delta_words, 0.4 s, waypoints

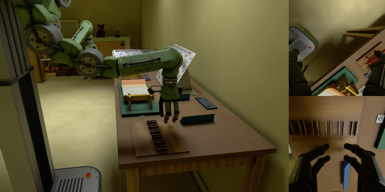R 104 411 781, 0 100 0, -20 0 98, 37, tips 18 -27 147, 18 26 146, -18 26 146, -18 -27 147. L -362 330 1423, 5 98 17, 52 -17 84, 126, tips 19 96 131, 18 -97 133, -18 -97 133, -18 96 133. Base. Camera 1259, 0 37 93, 100 0 0

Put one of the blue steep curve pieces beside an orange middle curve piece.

R left 3 up 2 near 2 tipaway 0 open 1i500499500m500500500r500500500 L left 3 up 1 near 2 tipaway 0t500500500i500500500m500500500r500500500 B527508500
